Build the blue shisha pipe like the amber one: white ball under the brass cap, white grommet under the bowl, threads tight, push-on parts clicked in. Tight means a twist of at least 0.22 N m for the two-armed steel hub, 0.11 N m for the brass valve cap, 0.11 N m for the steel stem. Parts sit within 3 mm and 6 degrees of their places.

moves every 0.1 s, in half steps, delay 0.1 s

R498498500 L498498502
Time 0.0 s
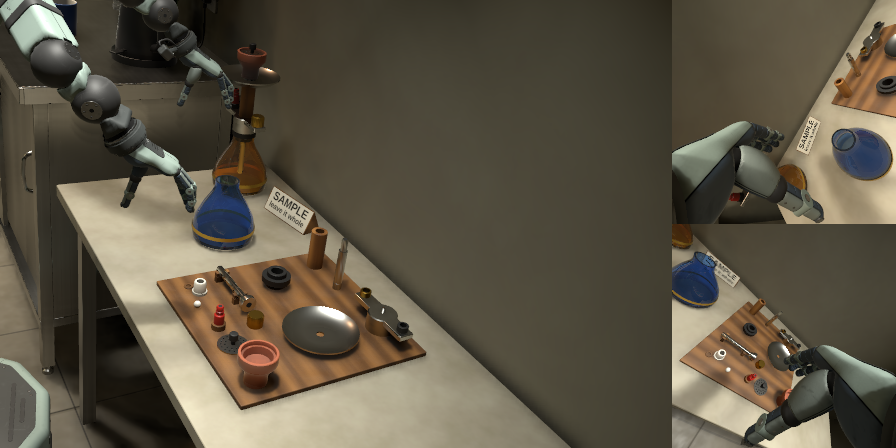C528 R449642527499600501595500531080t513490603i518589604m503590605r489590602e381560550 L453633627500600500405500469081t513510603i518411604m503411605r489410602e366571646

hold
Ri501500500r500491501
Rm501500500r500464495 L496500499
Ri502500500m502500500r502446473
Rr502456456
Rr502479460
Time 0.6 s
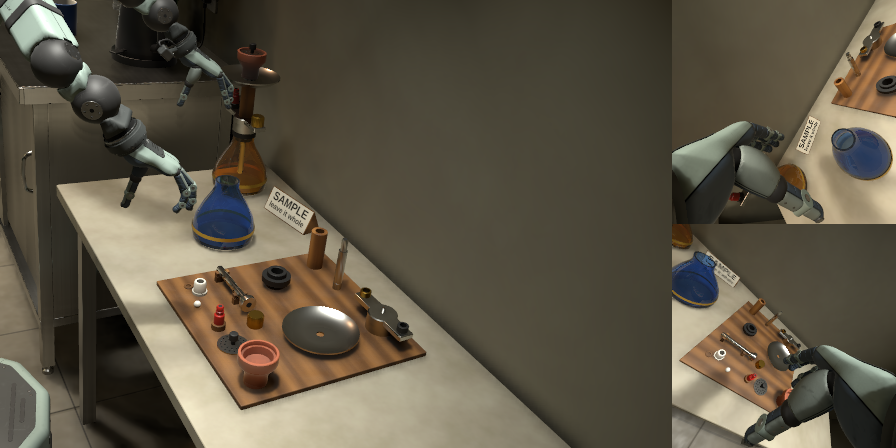C528 R449642527499600501595500531080t513490603i519589604m504590605r489554597e381560550 L453633626500600500405500469081t513510603i518411604m503411605r489410602e366571646

hold
hold
Rr500500497
R498494502 L498494500
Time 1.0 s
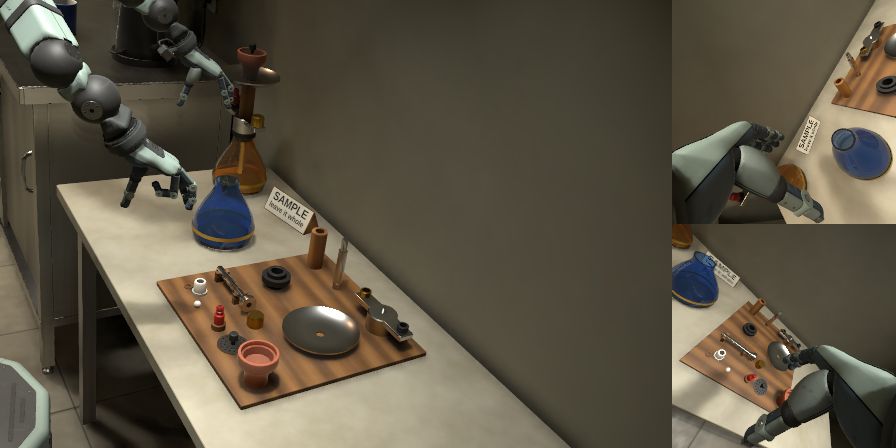C528 R449642527499600501595500531080t513489603i520589604m505590605r491533557e381560550 L453633626500600500405500469081t513510603i518411604m503411605r489410602e366571646

R498484502e502486500 L498482500e502486498
R496468501e504470501 L498468502e504470501
R496454499e502458500 L496456501e502460500
R496446499e498456500 L496448501e500458498
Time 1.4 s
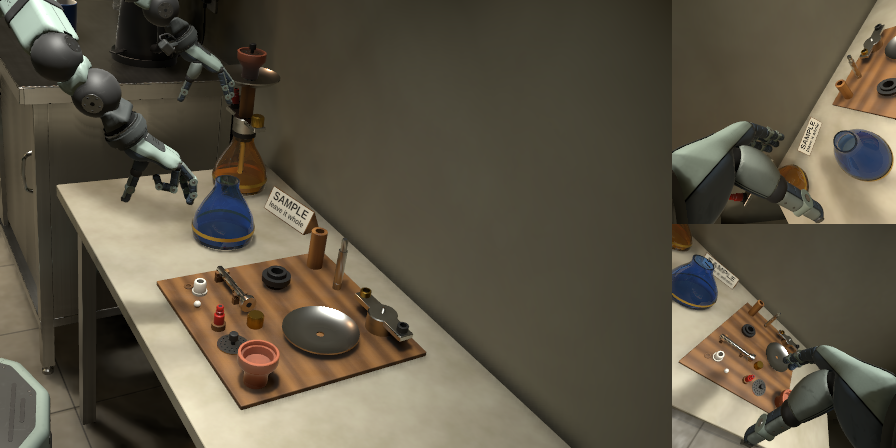C528 R449638527499600501595500531080t513489603i520589604m505590605r491533555e380557550 L453629626500600500405500469081t513510603i518411604m503411605r489410602e366568646

R498448500e498458500 L498448500e501458496
R498454502e502460500 L498454500e502460498
R498460502e504462501 L498460500e504462501
R498458502e504460501 L498458502e502462500
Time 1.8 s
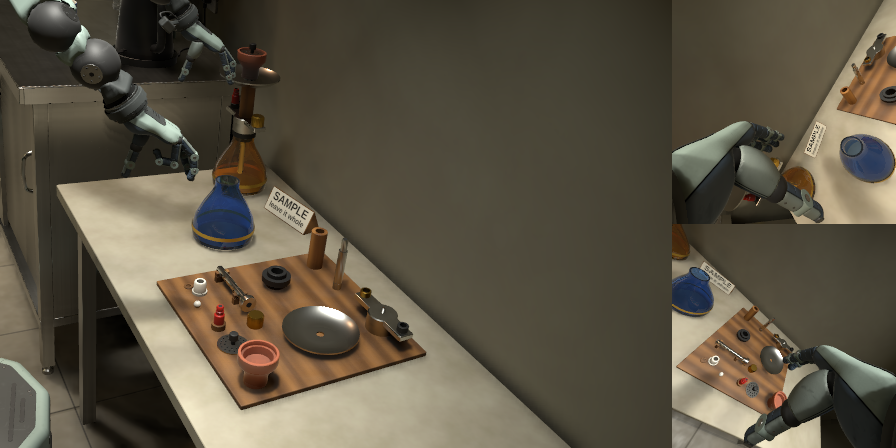C528 R449627527499600501595500531080t513489603i520589604m505590605r491533555e380547550 L453619626500600500405500469081t513510603i518411604m503411605r489410602e366558645

R498458500e504460501 L498456502e502460498
R498458500e504460501 L496458501e502462500
R496460499e504462501 L496460499e504462501
R498462502e506462501 L498464500e504464501
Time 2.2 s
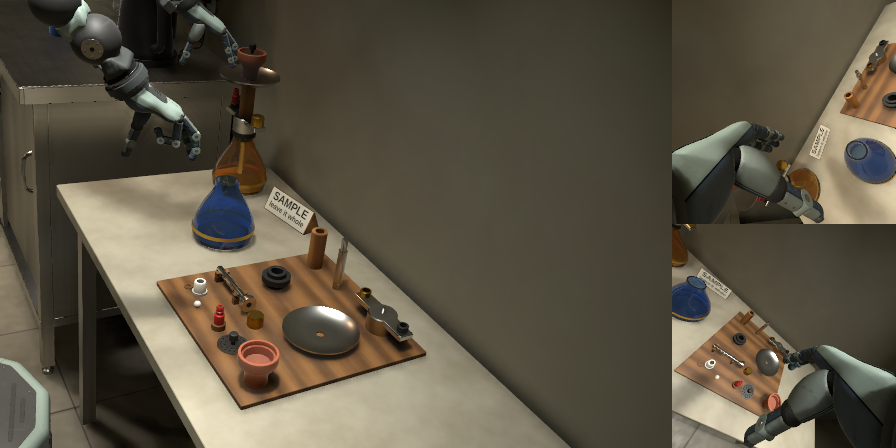C528 R449618527499600501595500531080t513489603i520589604m505590605r491533555e380538550 L453609626500600500405500469081t513510603i518411604m503411605r489410602e366549645

R498472502e510466501 L498472500e506466501
Re508480499 Le506482503
L498498502
hold
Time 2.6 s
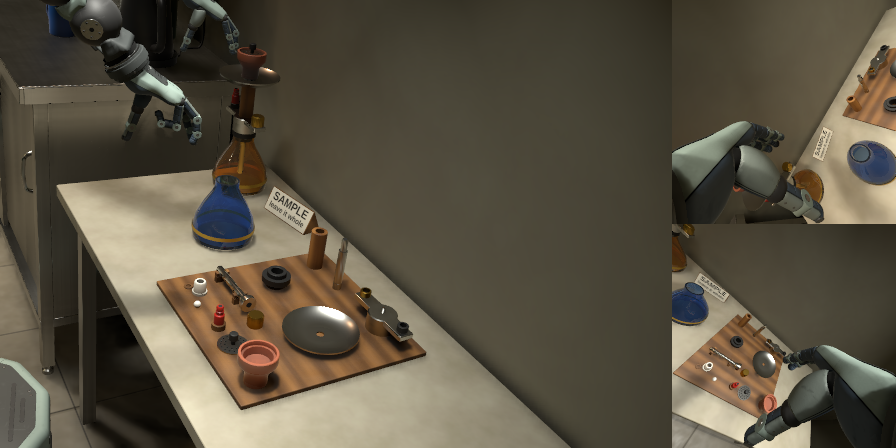C528 R449613527499600500595500531080t513489603i520589604m505590605r491533555e381531550 L453604626500600500405500469081t513510603i518411604m503411605r489410602e367542646

hold
hold
hold
B500497505
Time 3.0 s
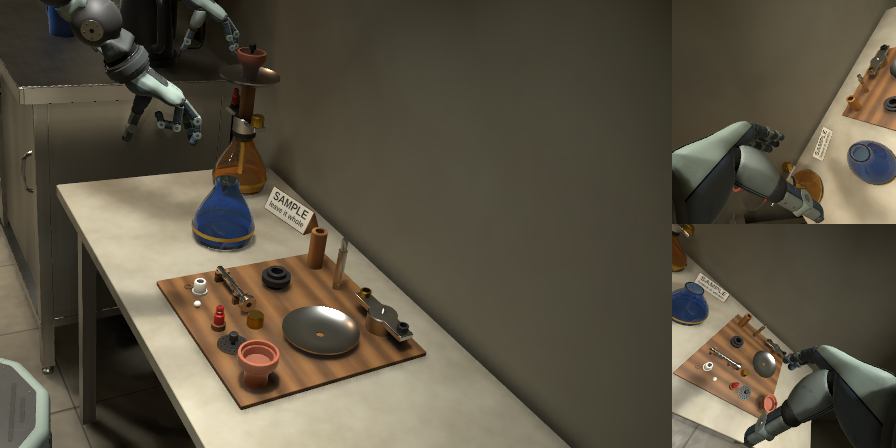C528 R449613527499600501595500531080t513489603i520589604m505590605r491533555e381531550 L453604626500600500405500469081t513510603i518411604m503411605r489410602e367542646

B499492514
B498485525
B498478536
B498473545
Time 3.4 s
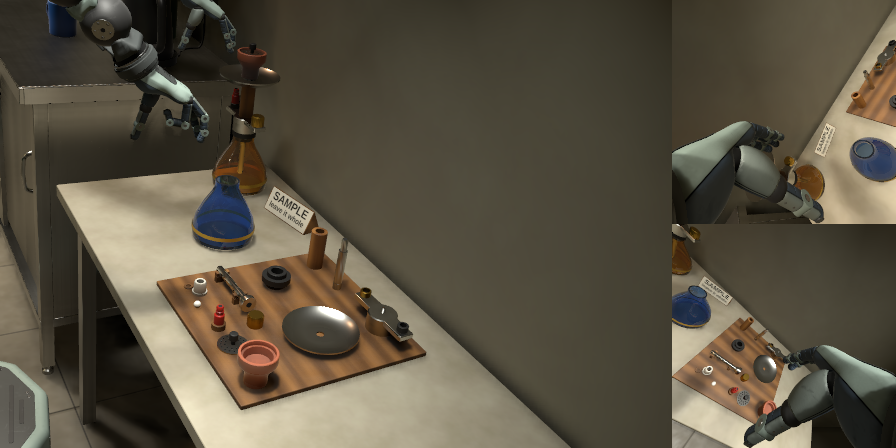C528 R452613530499600500593500536080t513489603i520589604m505590605r491533555e382531549 L451604630500600499407500464081t513510603i518411604m503411605r489410602e364542644

B498468555
B498463562
B498459568
B498457572
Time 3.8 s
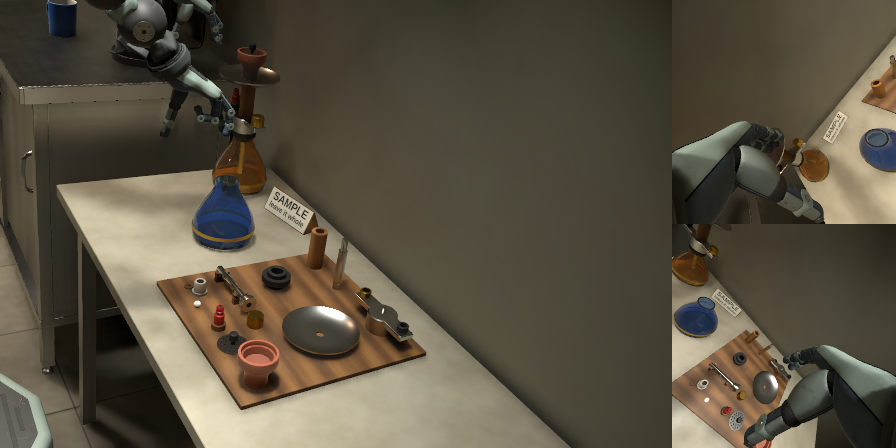C528 R462613540499600500585500552080t513489603i520589604m505590605r491533555e389531547 L443604637501600500414500449081t513510603i518411604m503411605r489410602e356542638

R498498498 B498455577
B498453579
B498454579
B498454578
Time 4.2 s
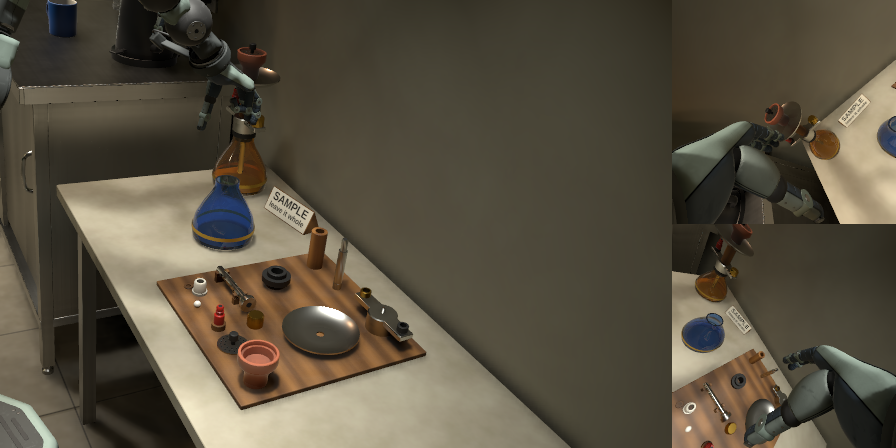C528 R473613555499600500571500570080t513489603i520589604m505590605r491533555e400531545 L432604646501600500428500430081t513510603i518411604m503411605r489410602e347542627

B497456575
B497457572
B498462565
B498466557
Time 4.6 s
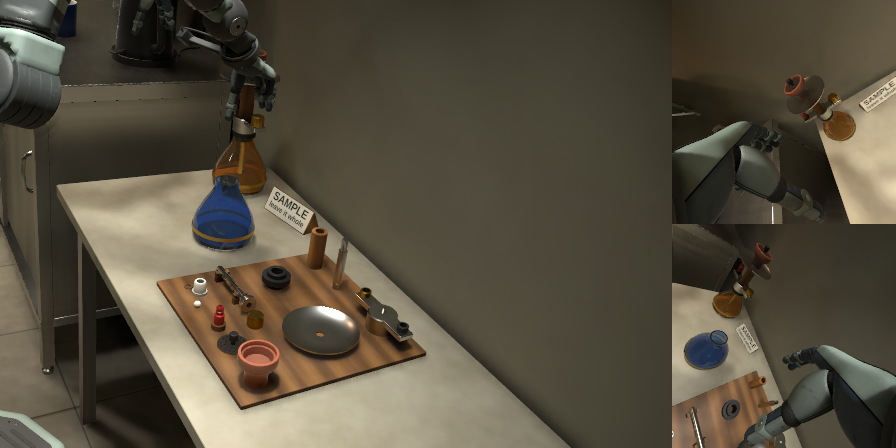C528 R479613572499600500554500584080t513489603i520589604m505590605r491533555e410531546 L419604651501600500446500416081t513510603i518411604m503411605r489410602e340543613

B498470550
B498476541
B499482531
B499488520
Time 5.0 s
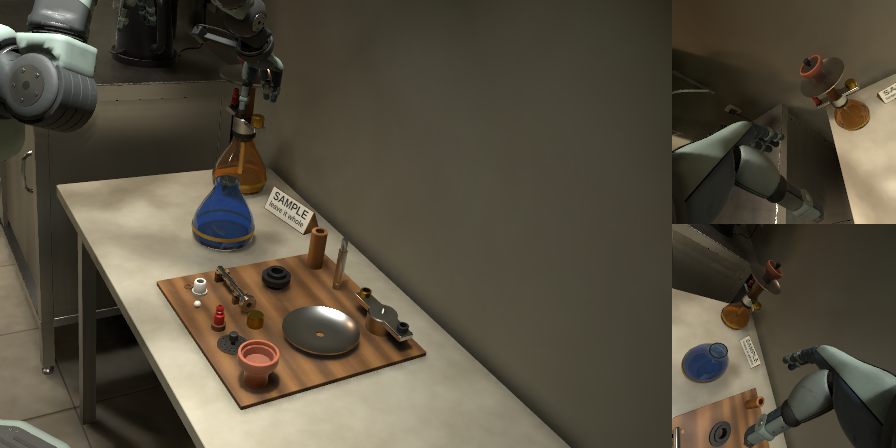C528 R481613583499600500541501591080t513489603i520589604m505590605r491533555e417531548 L410604653500600500458500409081t513510603i518411604m503411605r489410602e338543604

L494498499 B499495510
hold
hold
hold
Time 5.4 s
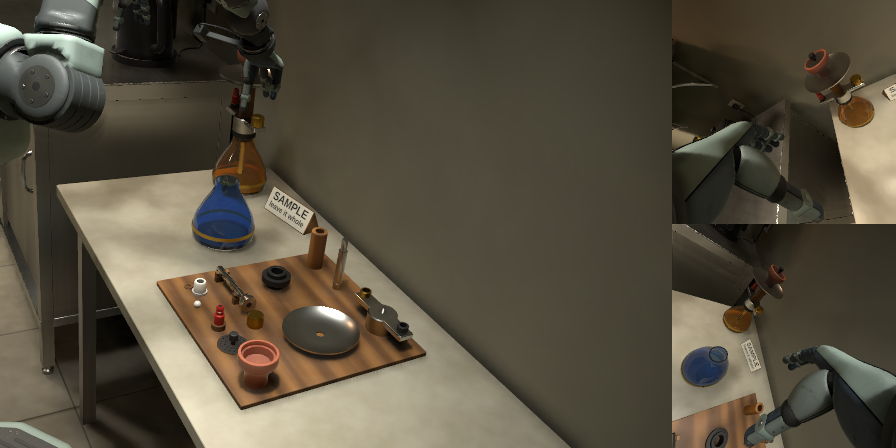C528 R481613585499600500539500592080t513489603i520589604m505590605r491533555e418531549 L408604654501600500461500408081t513510603i518411604m503411605r489410602e337542601

hold
hold
R503510494 L505512491499500494500t500498501i500502501m500503500r500503500
R507526491500502500500 L512530485496498487500t500496501i500505501m500505500r500505500
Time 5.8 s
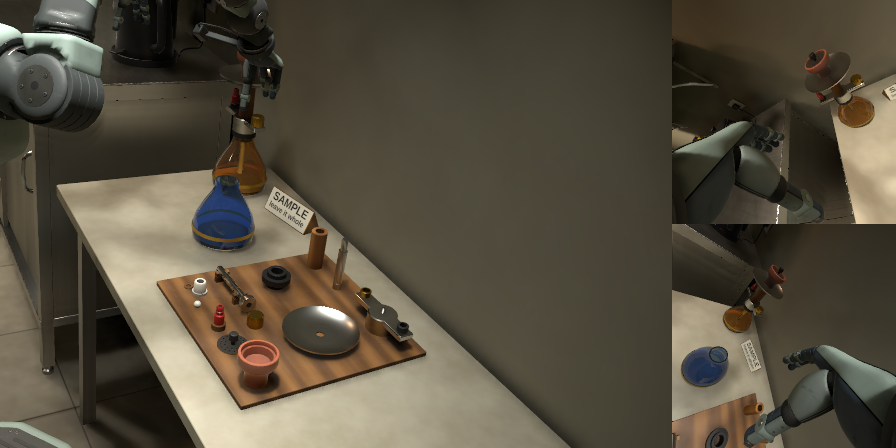C528 R481613585499600500539500592080t513489603i520589604m505590605r491533555e418531549 L408604653501600500461500408081t513510603i518411604m503411605r489410602e337542601

R514550488500508500500 L525558477487498472500t500496501m500505500r500505500
R522572483500510500500t500502501i500496501m500498500 L538584467481498455500t500497501i500502500m500501500r500503500
R529594479500514498500t500505501i500494501m500495500 L543604459475496440500t500489502i500504501m500502500
R531604476500516498500 L548610454472496432500t500499500i500501500m500501500
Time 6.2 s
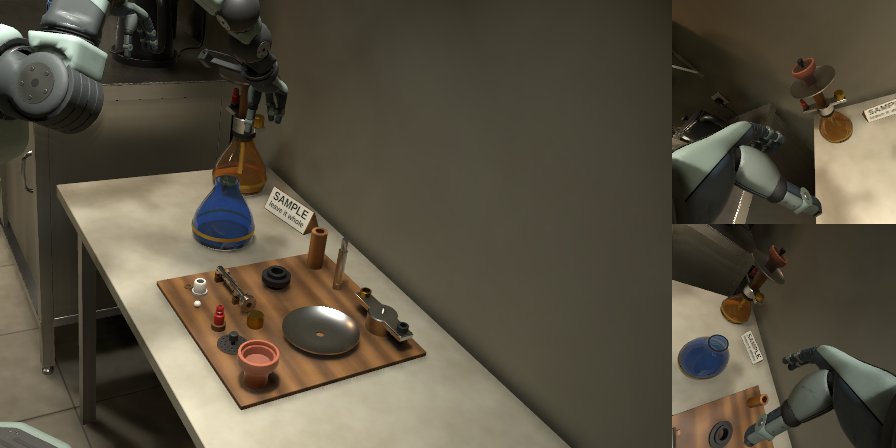C528 R485626582499600500544500590080t513490604i520587605m505589605r491533555e426534552 L416619647526596490462501407078t513506605i518416605m503415605r490415602e332549609

R534608474500518500500t500504501m500495500 L551612450471494428500
R534608474500518500500t500507501i500498500m500498500e578568538 L553610448473494428500
R532606474500516498500t500517502i500492501m500493500r500501498 L553606450475494430500i500499500
R530604473500516498500t500500499i500501500m500499500r500501500 L552606452475494430500
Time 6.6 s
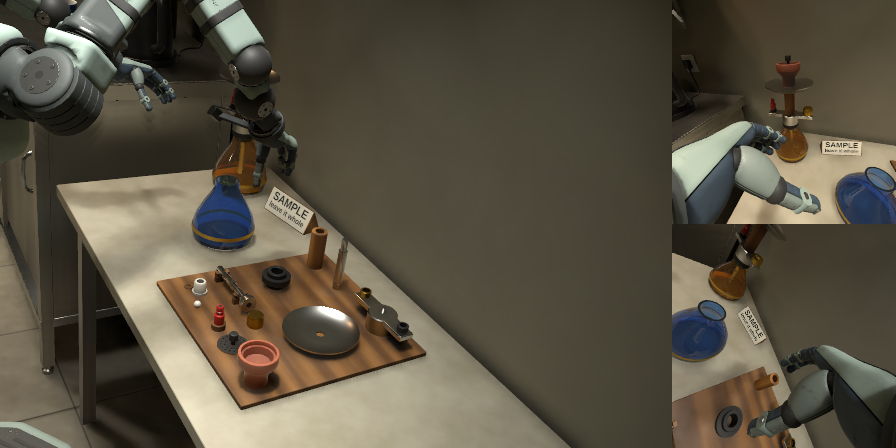C528 R493650577499600500556500583072t513498605i520582605m505583605r491533555e442545559 L429642637571566475466500406076t513505605i518417605m503416605r490416602e324574625

R529602477500516498500t500496499i500502500 L554604456478494433500
R527604479500516500500r500500501 L558604455480494433500
R523596481500514500500 L562594453485496442500
R518584484500510498500t500498500 L564580454490498454500
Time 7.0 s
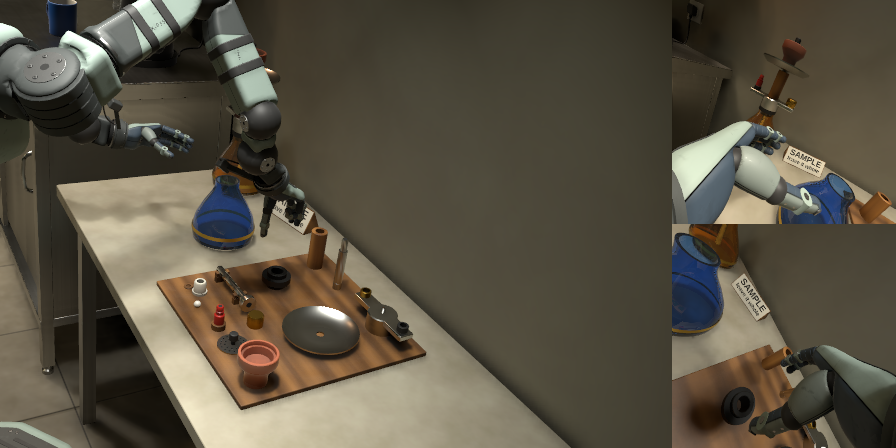C528 R499673573499600500565501576072t513497605i520582606m505582605r491534555e457563564 L442663628594520471471499404076t513505604i518417606m503416605r490416602e332613625

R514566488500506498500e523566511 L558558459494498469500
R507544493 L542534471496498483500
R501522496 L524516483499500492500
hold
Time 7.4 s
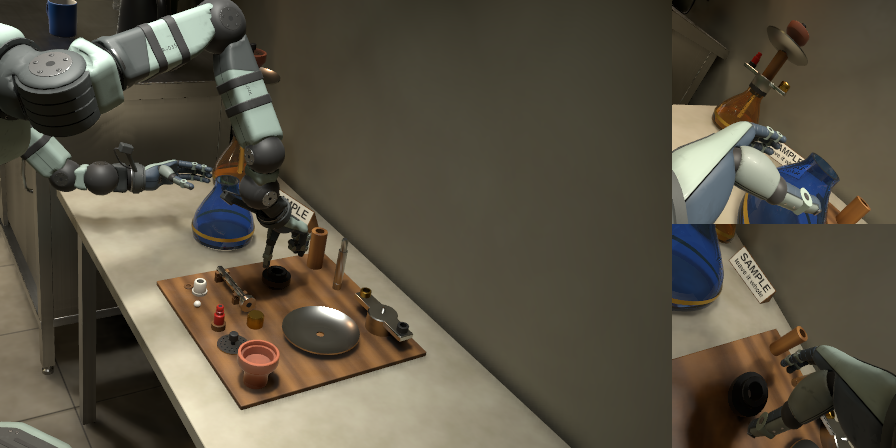C528 R502686571500600500568500573074t513496605i520582606m505582605r491534555e462576565 L454674621596500472472500404076t513505604i518417606m503416605r490416602e346637608

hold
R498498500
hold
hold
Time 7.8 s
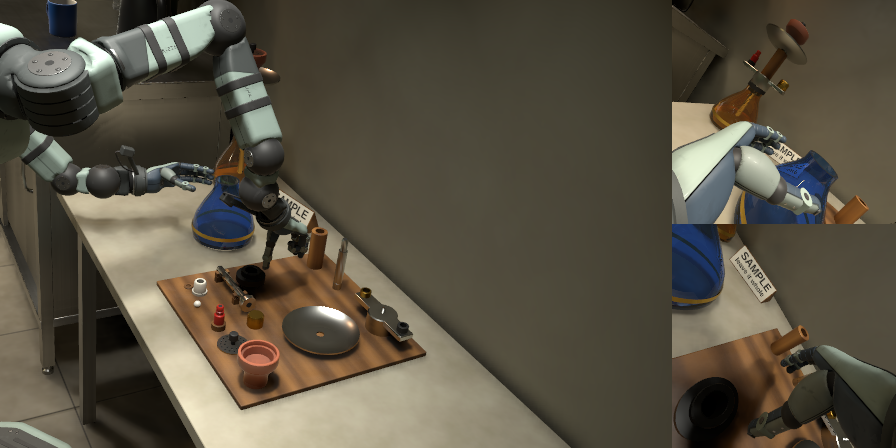C528 R502687571500600500568500573074t513496605i520582606m505582605r491534555e463577565 L454674621596500472472500404076t513505604i518417606m503416605r490416602e347638606

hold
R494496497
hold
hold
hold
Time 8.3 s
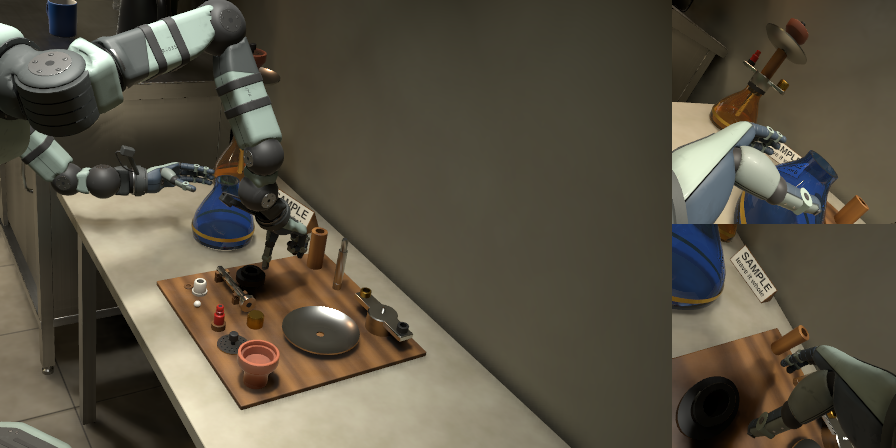C528 R502686571500600500568500573074t513496605i520582606m505582605r491534555e463577565 L454674621596500472472500404076t513505604i518417606m503416605r490416602e348638606

R494494497500492500500 L502496500
R486492496500482500500 L508494501
R476490497500464500500 L518494498
R468488496500448500500 L527496495
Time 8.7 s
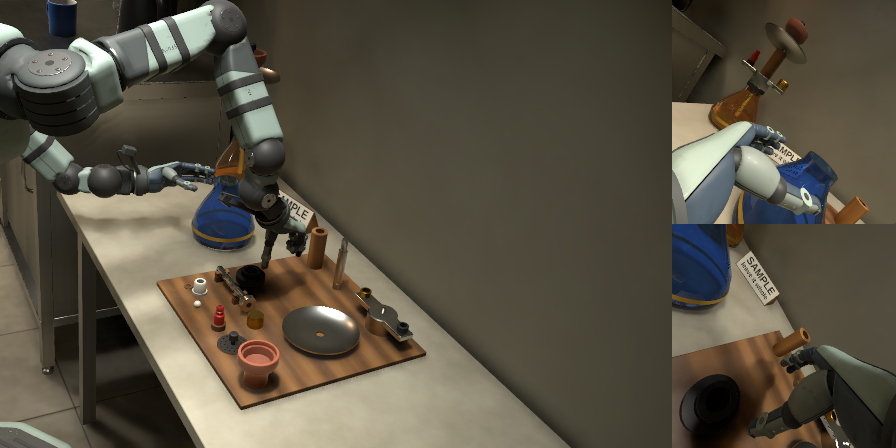C528 R501686570500600500563500578074t513496605i520582606m505582605r491534555e464577565 L455674621596500472472500404076t513505604i518417606m503416605r490416602e348638606

R460488495500434500500 L533496490
R456492494500426500500 L536496488
R458498495500428500500 L536496488
R464506495500442500500e521512478 L530498490t500498500i500501500m500502500r500502500
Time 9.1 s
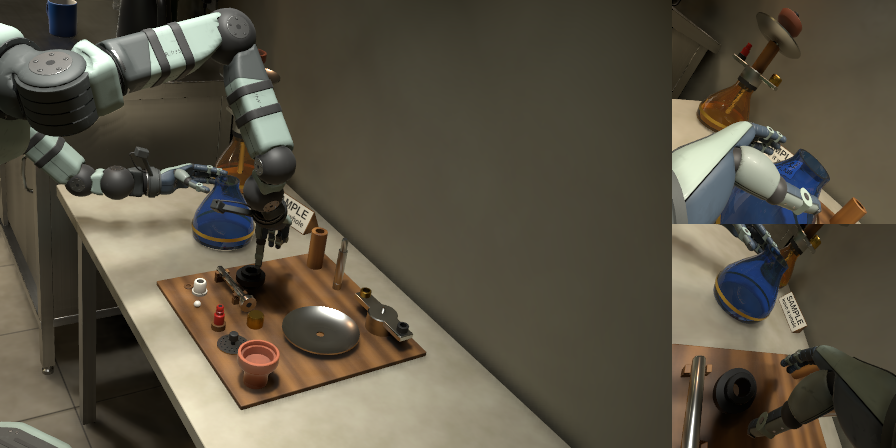C528 R493684570500600500522500598074t513496605i520582606m505582605r491534555e468580561 L463674620596500472472500404076t513505604i518417606m503416605r490416602e354639601

R474508497500460500500e516506482 L521496491t500495500i500504500m500505500r500505500
R482506498500476500500 L513496494i500504500m500505500r500505500
R490504499500488500500 L504498497t500495500i500504500m500505500r500505500
Lt500495500i500504500m500505500r500505500
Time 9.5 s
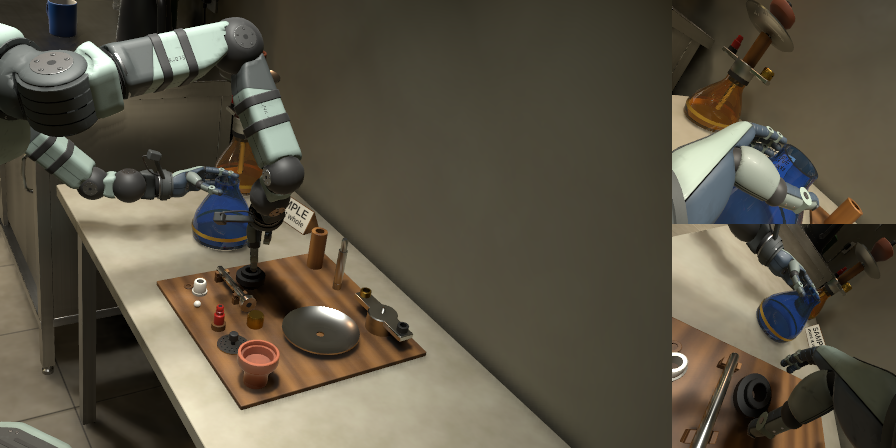C528 R488685569500600500489500599074t513496605i520582606m505582605r491534555e471582558 L468674618596500472472500404068t513501605i518420606m503420605r490420602e360640595

R498498500 Lt500495500i500504500m500505500r500505500
Lt500495500i500504500m500505500r500505500
Lt499500500i500504500m500505500r499500500
Lt500501500i500504500m500505500
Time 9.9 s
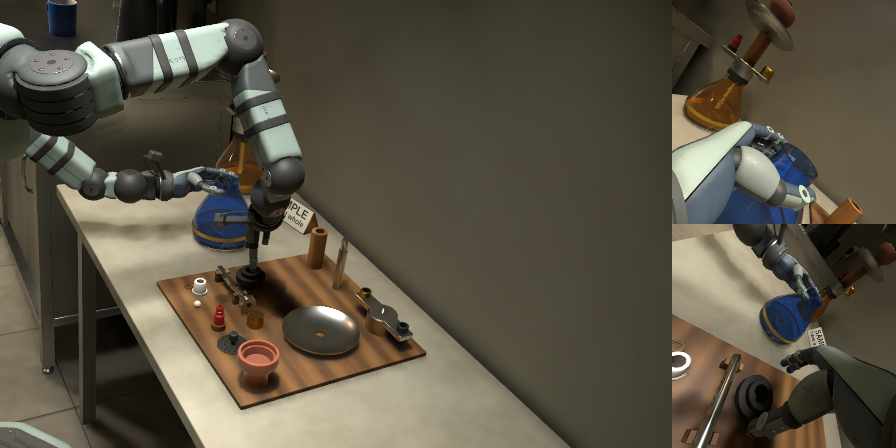C528 R487686569500600500488500599074t513496605i520582606m505582605r491534555e471582558 L469674618596500472472500404059t513497605i518425606m504426605r490424602e360640594

Li500504500m500505500r500499500
Li500504500m500505500
Li500504500m500505500
Li500504500m500502500
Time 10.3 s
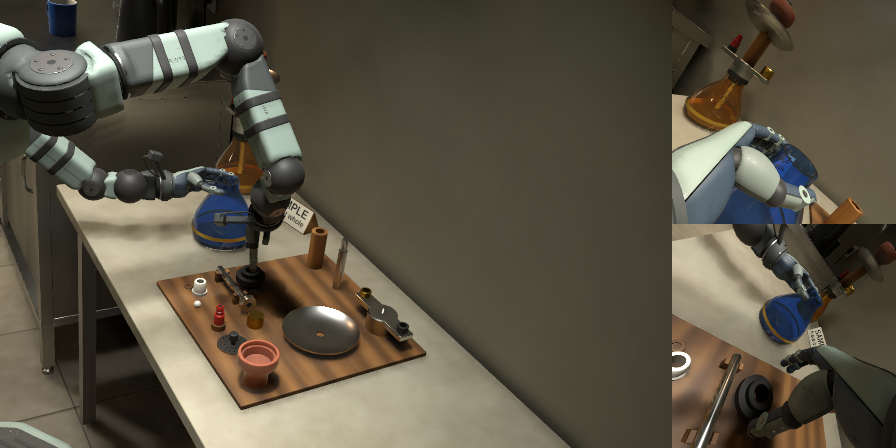C528 R488686569500600500488500599074t513496605i520582606m505582605r491534555e471582558 L469674618596500472472500404054t513498604i517431606m504433605r489423602e360640594

Li500504500m500499500
L494496497i500505500m500499500
Li500505500
Li500506500
Lt500491500i500505499m500503499r500501500
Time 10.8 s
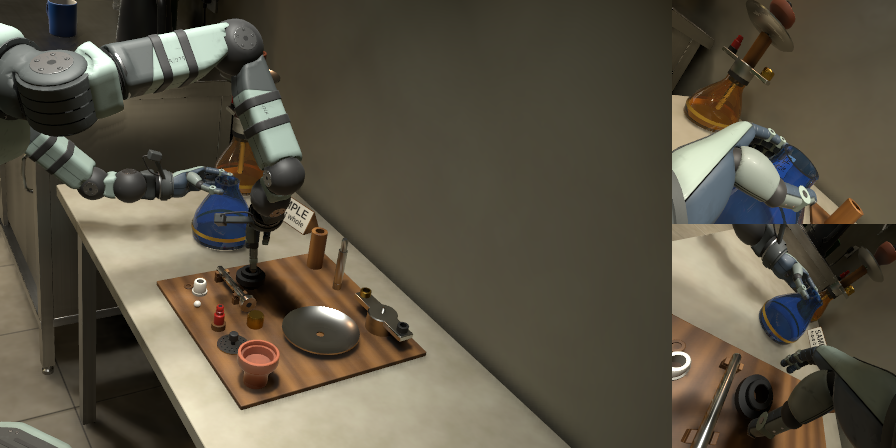C528 R488686569500600500488500599074t513496605i520582606m505582605r491534555e471582558 L468674618596500472472500404052t513498604i517436606m504431605r489423602e360640595

Lt501474498i500513497m500508499r500504500
R496502498 Lt502459491i499521493m500512497r500506500
R496508499 Lt503457489i499524492m500512497r500507500
R498516500 Lt503457487i500526491m500514496
R498526502500500502500 Lt503457488r500507500
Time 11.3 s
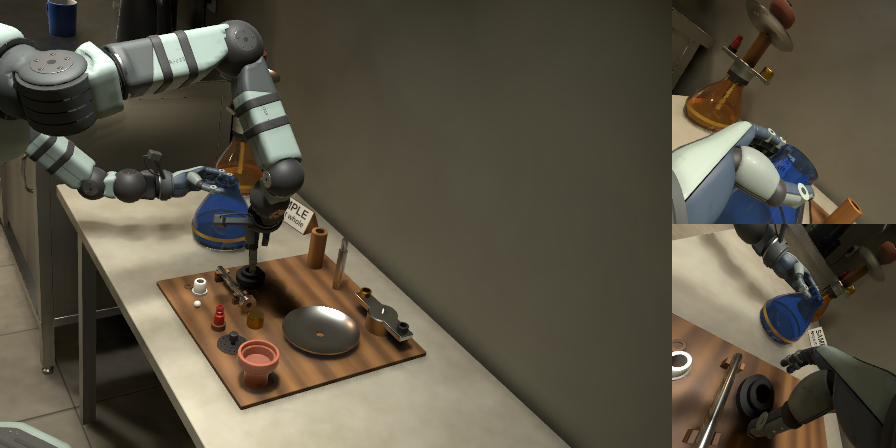C528 R487687569500600500488500599074t513496605i520582606m505582605r491534555e472584558 L468673618596500472472500404046t513494605i517437605m503433605r489426602e360640595

R496534501t500503500i500498500m500497500 L498498500
R498538500t500505500i500496500m500495500
R498530500m500495500
R498522500t500504500i500497500m500495500
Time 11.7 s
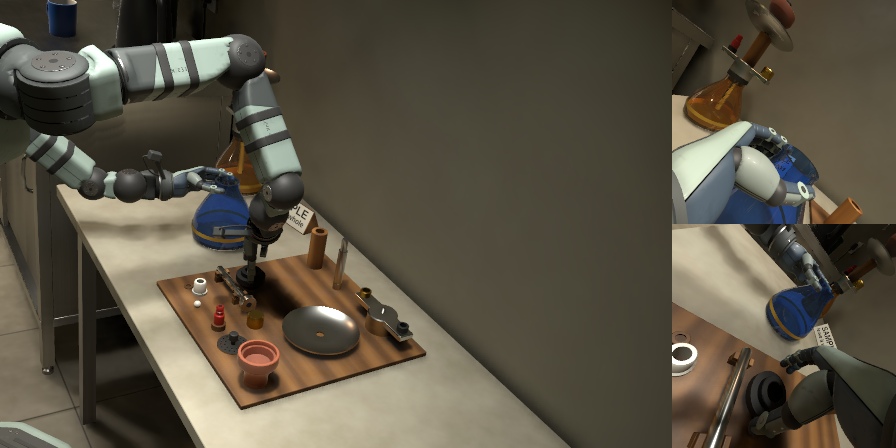C528 R487694569499600500488500599069t513498605i520580606m505580605r491534555e473589557 L468674618596500472472500404046t514495605i519438605m504434605r490426602e360640595

R498510500t500504500i500497500m500495500
Rt500504500i500497500m500495500
Rt500504500i500497500m500495500
Rt500504500i500497500m500495500
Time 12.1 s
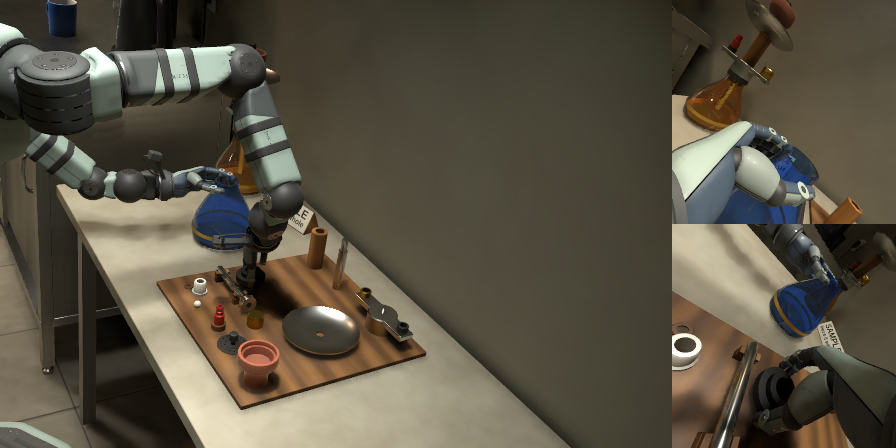C528 R487697569499600500488500599059t513503605i520576606m505574605r491534555e473592557 L468674618596500472472500404046t514495605i519438605m504434605r490426602e360640595

Rt500504500i500497500m500495500
Rt500499500i500497500m501500500
Ri500496500m500501500
hold
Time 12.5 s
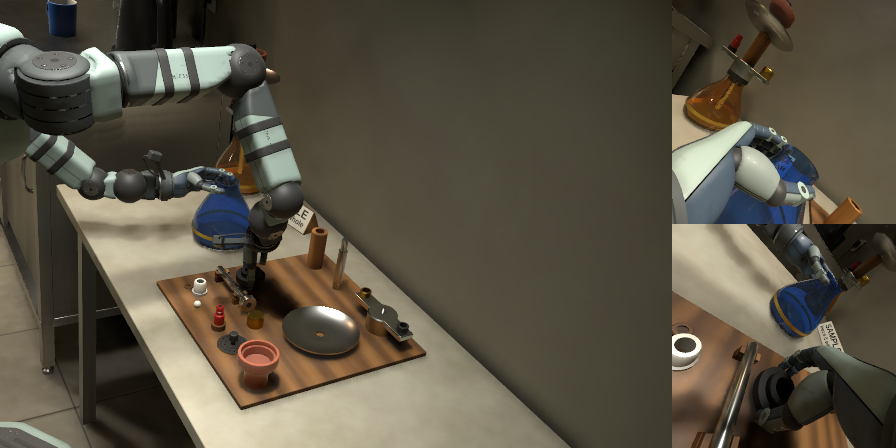C528 R487697569499600500488500599055t513505605i520573606m505571605r491534555e473592557 L469674618596500472472500404046t514495605i519438605m504434605r490427602e360640595

Ri500496500
Ri500496500
Rt500507500i500498499m500496499
Rt501525498i499490499m500488498r500500498
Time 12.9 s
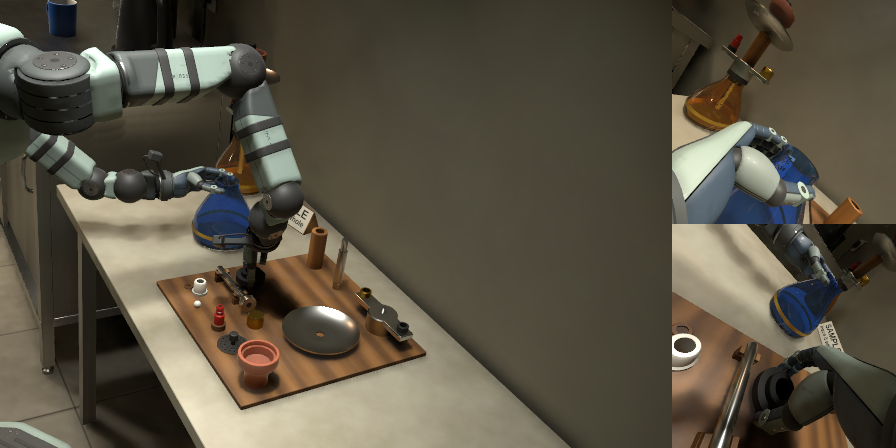C528 R487697569499600500488500599055t513503605i520569606m505572605r491534555e473592557 L469674618596500472472500404046t514495605i519438605m504434605r490427602e360640595

Rt503540491i499483497m500482495
Rt503543488i498479496m500480494r500500498
R496498498500504500500t503543487i498477495m499478494r500500498
Ri498476495r500500498
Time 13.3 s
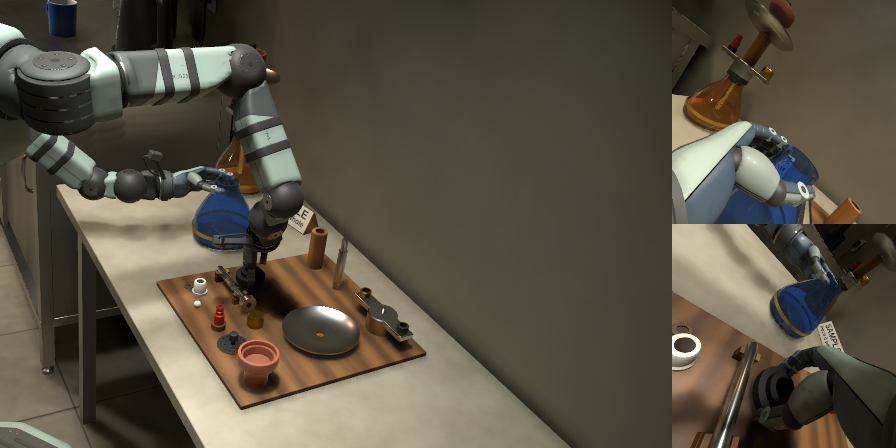C528 R487697569499600500488500599050t513507605i519569605m506570605r491534553e473592557 L469674618596500472472500404046t514495605i519438605m504434605r490427602e360640595

R498498500r500500498
Rr500500498
hold
Rr500500498
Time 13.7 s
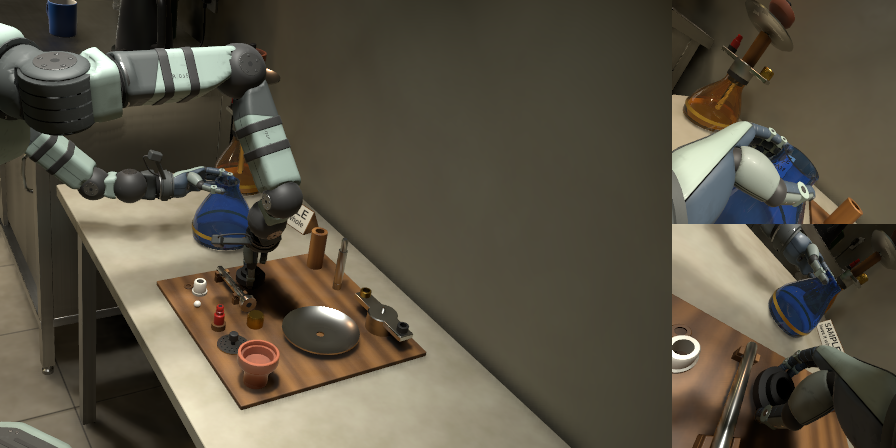C528 R487697569499600500490500599049t513507605i519569605m504570605r491534551e473592557 L469674618596500472472500404046t514495605i519438605m504434605r490427602e360640595

R498496500 L496496499
R498488500r500501498 L496492499
R494470501 L494486497
R489448507500496498500 L493478495
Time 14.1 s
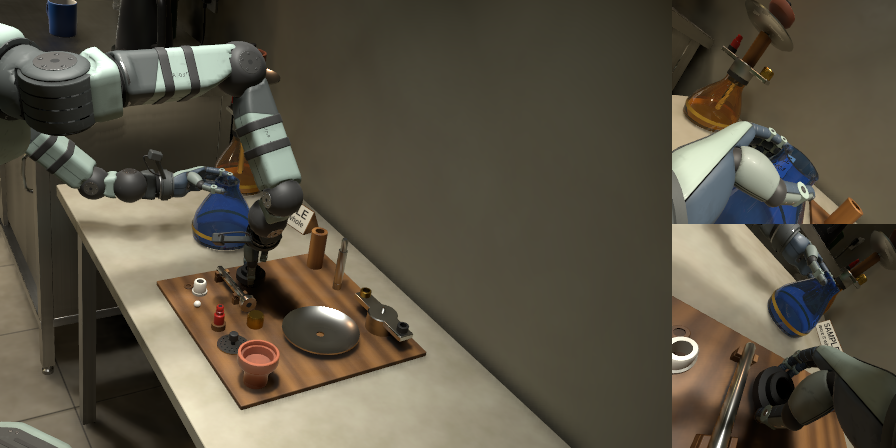C528 R487696569499600500490500599049t513507605i520569605m504570605r491535549e473591557 L468673618596501472472500404046t513495605i519438605m504434605r489426602e360640595

R484426516500488498500m501478494r500501498 L488470486500504498500
R472408529500484500500 L479468473500508498500
R462402544500480500500e456414517 L471474460500510500500t505457487i498524492m501513497r501506500e471486537
R452402558500478500500e446412513 L464486451500512500500
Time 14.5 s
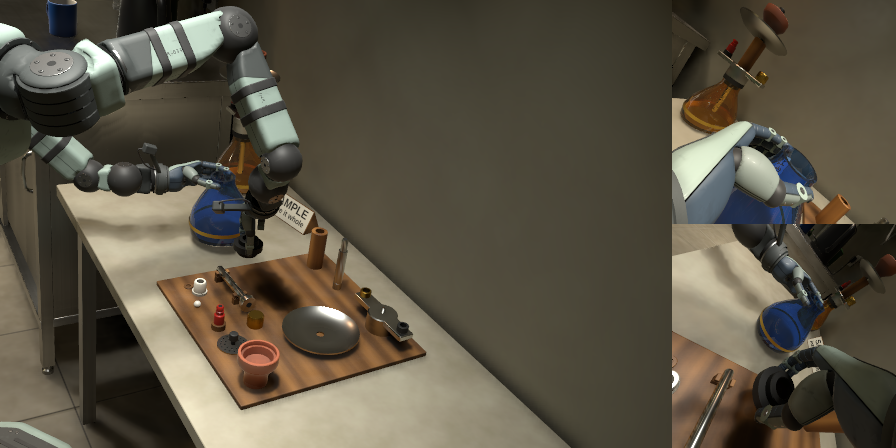C528 R483679575500600500481500598049t513507605i520569605m505570605r491536547e468578561 L466669614595500469469500405046t511495605i519438605m504434605r490426602e356636602

R445410570500476500500 L466500453500512500500
R440420577500476500500 L474514464500510500500
R439434581500478500500 L485520478500506498500
R442456575500482500500 L491520489
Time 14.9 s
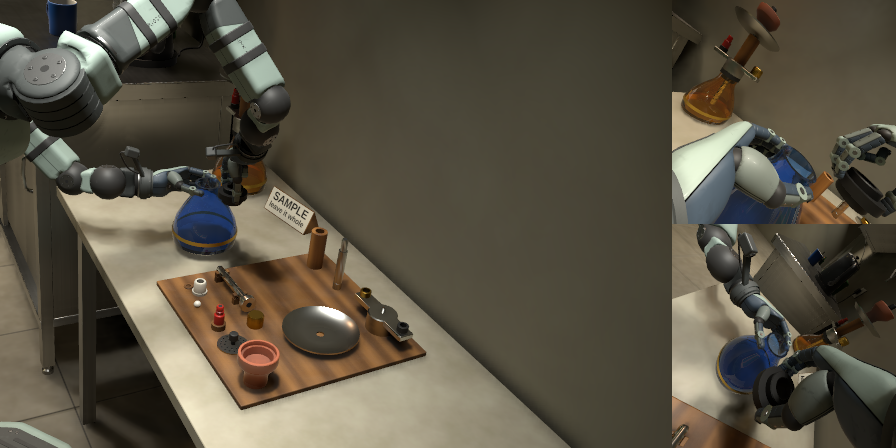C528 R471661590500600500463500593049t513507605i520569605m506570605r491536547e453560565 L460670605592501462462500408046t511494604i517438605m504434605r490427602e351636606

R447476566502486500500 L497516494500502500500
R460496547502492500500 L499512496
R476508529502496500500 L497512496
R490512513 L499512496
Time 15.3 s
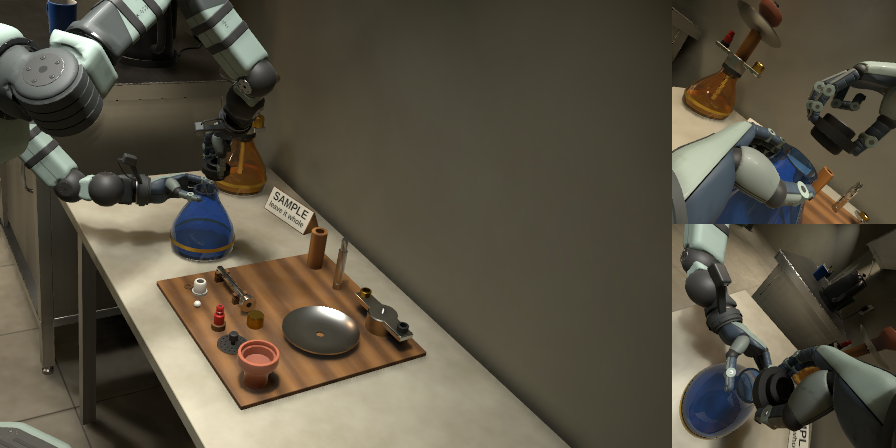C528 R461657603500600500455500589049t513507605i520569605m506570605r491536547e442557569 L460673605592500461461500408046t514494604i517437605m505434605r491427602e351639604

R498508502 L498512498500500502500
hold
hold
R500500500
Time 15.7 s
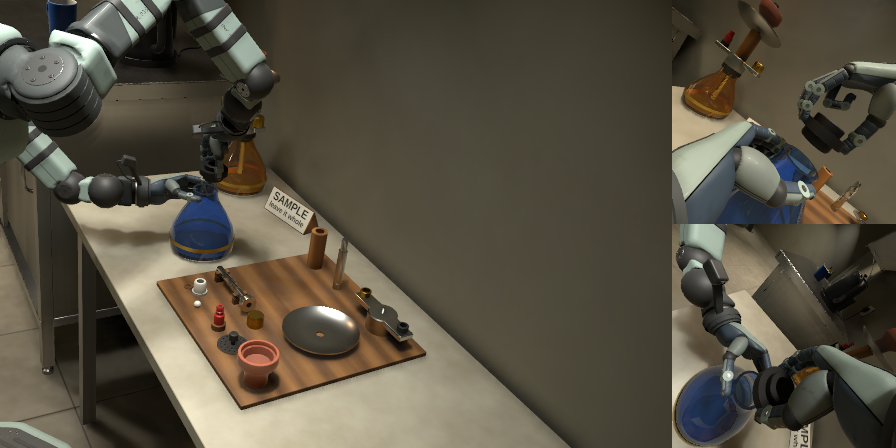C528 R461659604500600501455499589049t513507605i520569605m506570605r491536547e442559570 L460674604592499461461501408046t515494604i517437605m505435605r491427602e351639603

hold
hold
hold
R500500500
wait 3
R494502499
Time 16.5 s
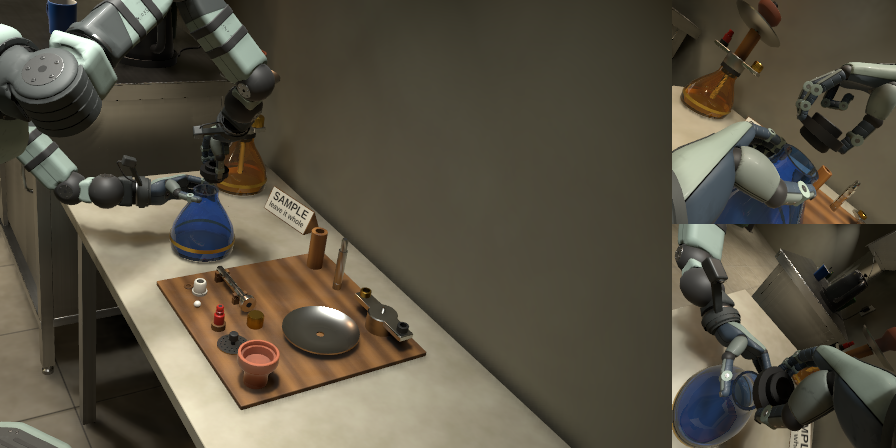C528 R461659604500600501455499589049t513507605i520569605m506570605r491536547e443559570 L460674604592499460460501408046t515495604i517438605m505435605r491427602e352640602

R490506497
R487512494 Lt500457488i499524493m499512497r499505499
R485514492
R487512492
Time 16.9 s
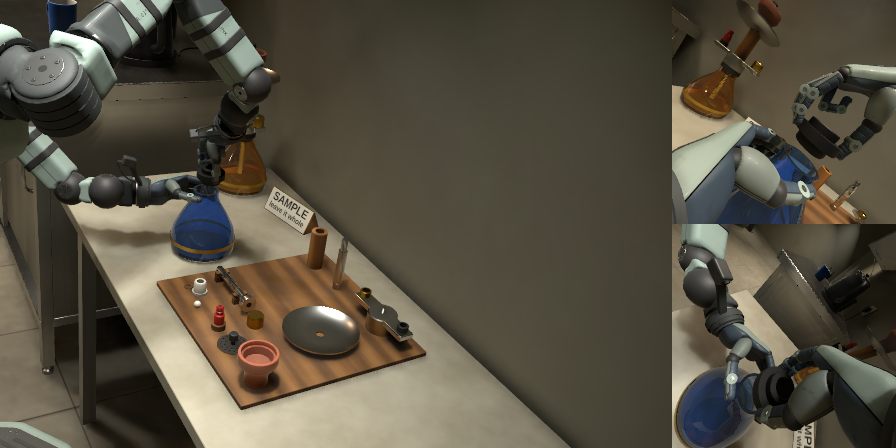C528 R459661603500600501455499589049t513507605i520569605m506570605r491536547e442560571 L460673604592499460460501408046t515495604i517438605m505435605r491428602e352640602

R491508495
R494504497
hold
Lt499456487i501524493r499505500
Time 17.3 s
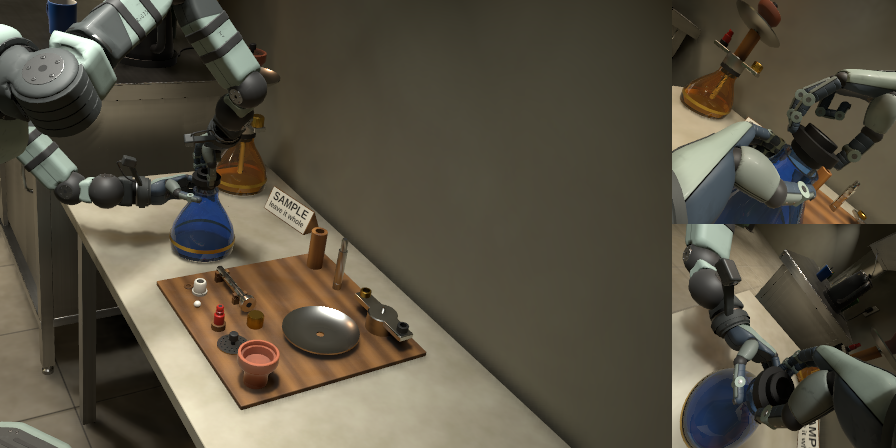C528 R458663602500600501455499589049t513507605i520569605m506570605r491536547e442560572 L460673604592499460460501408046t515495605i516438605m505435605r491428602e352640602

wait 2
R500500500
R500502498
R500502498498500500500
R498502498
R498506500
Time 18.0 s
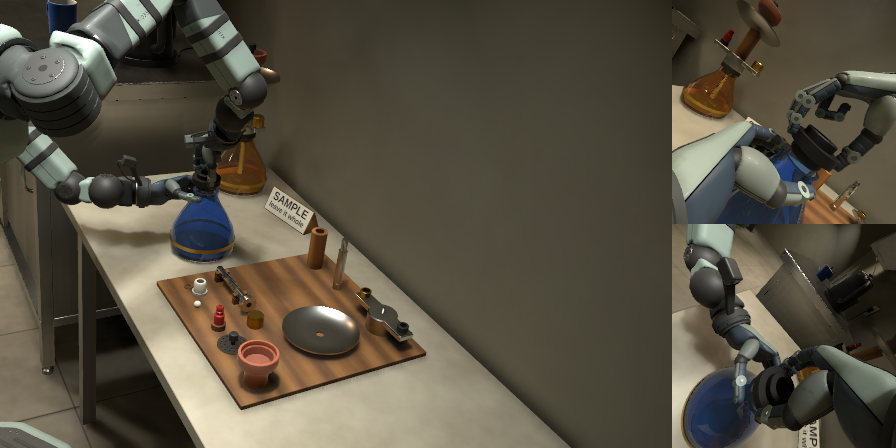C528 R458663602500600500455500589049t513507605i520569605m506570605r491536547e442561572 L460674604592499460460501408046t515495604i518438605m505435605r491428602e352640603

R498508500
R500510500
R500508500
R498504500
